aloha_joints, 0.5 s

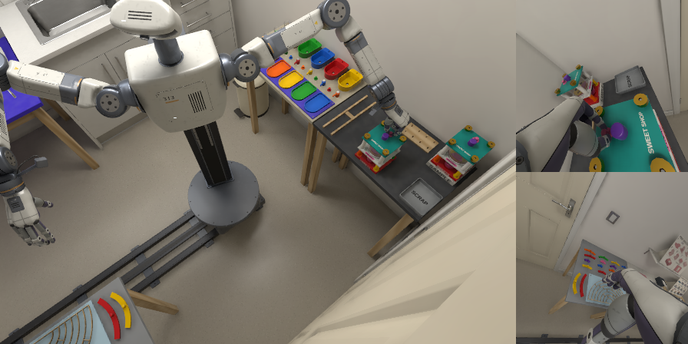R joints 41 123 -40 119 109 -46 8, 389 -490 404, 0 0 -100, 100 0 0, 96, tips 15 -12 123, 21 106 124, 4 106 125, -13 107 122, -28 104 102. L joints 30 108 -78 85 83 -12 41, 318 751 164, 1 1 -100, -75 -67 -1, 2, tips 16 -34 124, 16 -57 125, 6 -45 62, -11 -43 57, -22 -42 51. Torso joints 789. Base. Camera 891 60 1276, -46 9 -88, 30 95 -6
[0.526, 1.885, -1.362, 1.492, 1.455, -0.210, 0.713, 0.02, 0.016, -0.034, 0.124, 0.016, -0.057, 0.125, 0.006, -0.045, 0.062, -0.011, -0.043, 0.057, -0.022, -0.042, 0.051, 0.715, 2.147, -0.704, 2.082, 1.904, -0.806, 0.142, 1.00, 0.015, -0.012, 0.123, 0.021, 0.106, 0.124, 0.004, 0.106, 0.125, -0.013, 0.107, 0.122, -0.028, 0.104, 0.102, 0.789, 0.000, 0.000, 0.000]

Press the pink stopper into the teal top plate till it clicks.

[0.517, 1.846, -1.371, 1.457, 1.462, -0.200, 0.703, 0.00, 0.017, -0.053, 0.117, 0.020, -0.037, 0.117, 0.006, -0.045, 0.063, -0.011, -0.043, 0.056, -0.022, -0.042, 0.051, 0.699, 2.143, -0.680, 2.085, 1.894, -0.813, 0.162, 1.00, 0.015, -0.012, 0.123, 0.021, 0.106, 0.124, 0.004, 0.106, 0.125, -0.013, 0.107, 0.122, -0.028, 0.104, 0.102, 0.788, 0.000, 0.000, 0.000]
